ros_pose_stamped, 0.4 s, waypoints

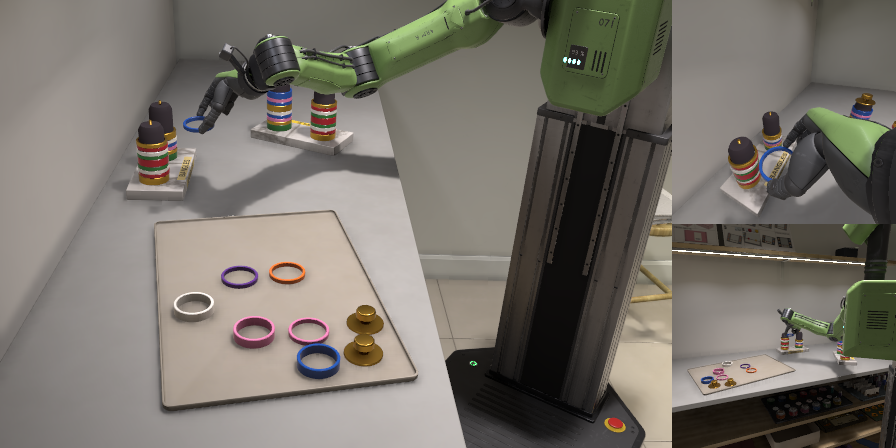R 439 -609 955, 39 -43 -81, -67 -74 7, 36, tips 15 11 124, 15 81 126, 6 43 71, -10 40 63. Base. Camera 1401 349 1450, -74 -49 -47, -57 82 5
pose: {position: {x: 0.4388, y: -0.6086, z: 0.9550}, orientation: {x: 0.892, y: -0.333, z: 0.270, w: 0.142}}
gripper: {position: 0.0362}
thumb: {thumb_x: 0.0154, thumb_y: 0.0110, thumb_z: 0.1243}
index: {index_x: 0.0150, index_y: 0.0810, index_z: 0.1256}
middle: {middle_x: 0.0061, middle_y: 0.0435, middle_z: 0.0712}
ring: {ring_x: -0.0099, ring_y: 0.0402, ring_z: 0.0631}
base: {forward: 0.0000, left: 0.0000, turn_left: 0.000}

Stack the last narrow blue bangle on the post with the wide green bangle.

pose: {position: {x: 0.4053, y: -0.7466, z: 0.9783}, orientation: {x: 0.825, y: -0.475, z: 0.265, w: 0.152}}
gripper: {position: 0.0334}
thumb: {thumb_x: 0.0146, thumb_y: 0.0132, thumb_z: 0.1243}
index: {index_x: 0.0151, index_y: 0.0791, index_z: 0.1255}
middle: {middle_x: 0.0061, middle_y: 0.0435, middle_z: 0.0711}
ring: {ring_x: -0.0099, ring_y: 0.0402, ring_z: 0.0630}
